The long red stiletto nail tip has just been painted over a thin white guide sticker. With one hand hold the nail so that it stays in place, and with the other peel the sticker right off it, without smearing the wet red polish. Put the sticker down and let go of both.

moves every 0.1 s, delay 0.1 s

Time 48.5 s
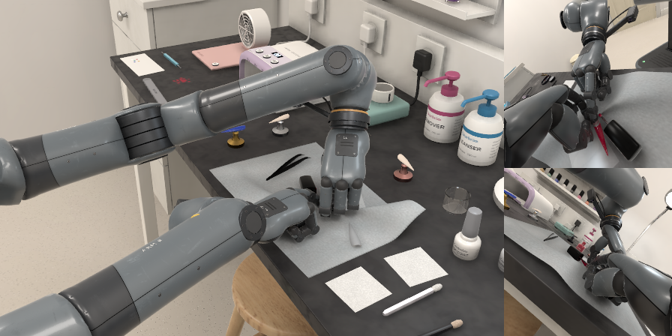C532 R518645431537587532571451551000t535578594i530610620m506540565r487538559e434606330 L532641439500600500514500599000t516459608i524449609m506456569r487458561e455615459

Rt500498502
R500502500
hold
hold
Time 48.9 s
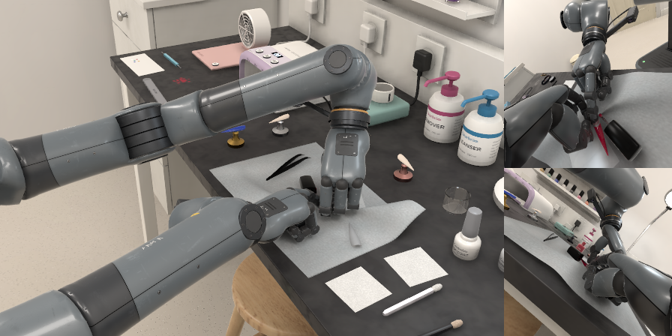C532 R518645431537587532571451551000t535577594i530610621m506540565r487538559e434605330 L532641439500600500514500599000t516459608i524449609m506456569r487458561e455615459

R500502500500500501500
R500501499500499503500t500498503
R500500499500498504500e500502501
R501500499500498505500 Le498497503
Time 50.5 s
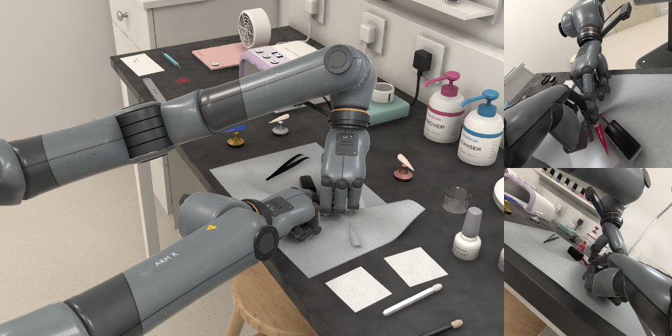C532 R518645430529589534573456553000t535577595i529610621m506540565r487538559e434608330 L532641439500600500514500599000t516459608i524449609m506456569r487458561e455615459

R500496499 L500499500r500501501
R499495499i500501500 L500498500m500500501
R498495498 L500497500
R498497499e500493498 L499497500
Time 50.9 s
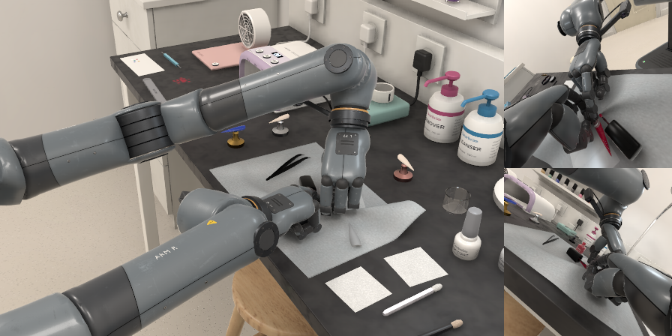C532 R518644430529590533573456553000t535577595i529609621m506540565r487538559e434605330 L532641439500600500514500599000t516459608i524449609m506456569r487459561e455615459

hold
L500500500
hold
hold
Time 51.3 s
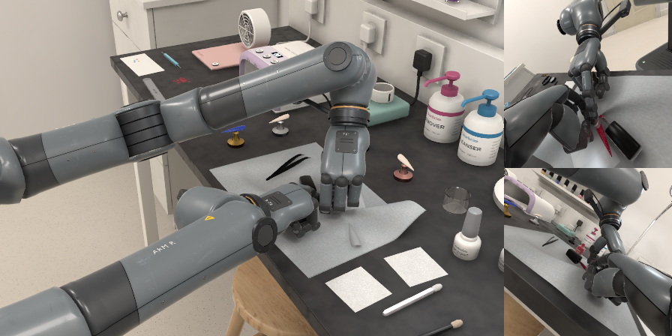C532 R517643430529590533573456553000t535577595i529610621m506540565r487538559e434603330 L532640439500600500514500599000t516459608i524449609m506456570r487459562e455614459

R496496496
R490492491 L499498500
R486489485 L499495499
R484487481 L500493499
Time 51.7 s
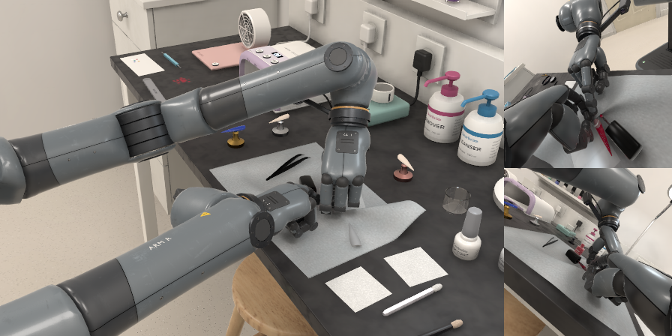C532 R515641428529590534573456553000t535577595i530610621m506540565r487538559e435600326 L532640439500600500514500599000t516459608i524449609m506456570r487459562e455614459

R484488478 L499493498
R484489477 L497493495
R484489476500500501500 L494493492
R484488476 L492494489
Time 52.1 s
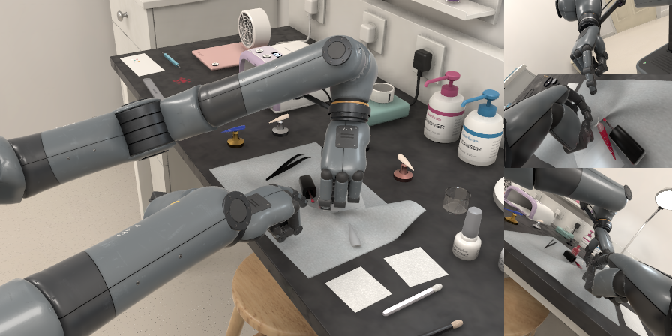C532 R509636419530589534573456553000t535577595i530610621m506540565r487538559e434589314 L532637438500600500514500599000t516459608i524449609m506456570r487459562e455613459

R485489476 L491497487
R486490476 L491499486
R486491475 L492500486
R485490475 L492501486
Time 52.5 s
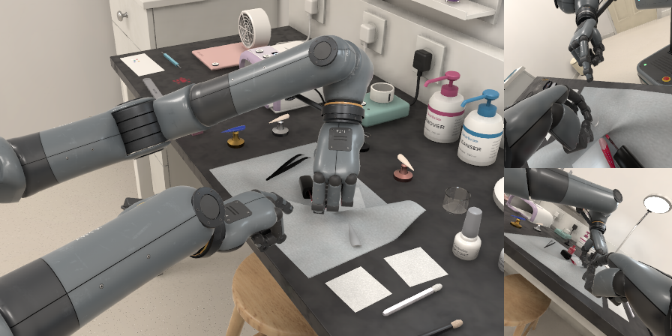C532 R502631408530589534573456552000t535577595i530610621m506540565r487538559e431582302 L528635433500600500514500599000t516459608i524449609m506456570r487459562e452615462

R486490475 L492503487
R486491476 L492505488
R487492477 L492508489t501497499
R488492478 L494510490e493500507
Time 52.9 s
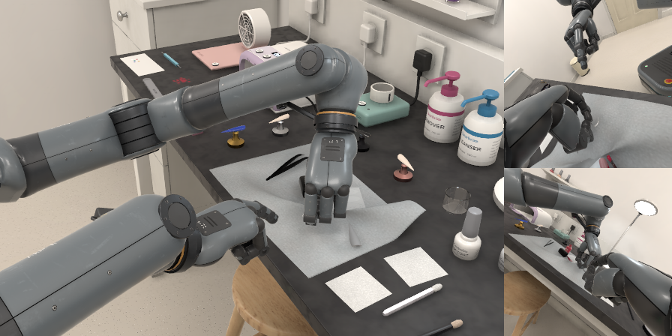C532 R496627397530589534573456552000t535577595i530610621m506540565r487538559e426577290 L524637427500600500514500599000t516459608i524449609m506456570r487459562e450616465

R490493481e488493483 L496510494e494501506
R492494486 L498509497
R495497493 L499506499
L500502499500500499500
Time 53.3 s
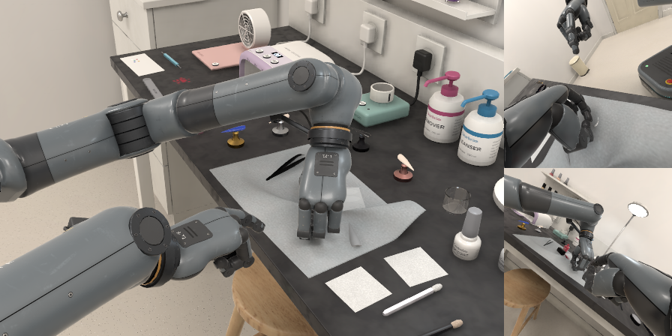C532 R492624389530589534573456553000t535577595i530610621m506540565r487538559e421574282 L522641424500600500514500599000t516459608i524449609m506456570r487459562e448617467

R500500499 L500500500
Li500504498m500500499
Lt502496498r500499499
Lt502498498i500502498r500499500
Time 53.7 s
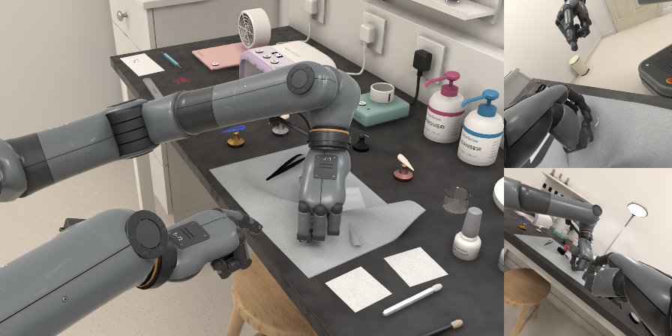C532 R491624388529589534573456553000t535577595i530610621m506540565r487538559e421574282 L523642424501600500514500599000t516459608i524450609m506456569r487459562e447618467

Lt501503499i500496499m500500503r500500502
Lt501508500i501491500m500500505r500501505
Lt500509501i501490501m500500505r500501505
Lm500500503
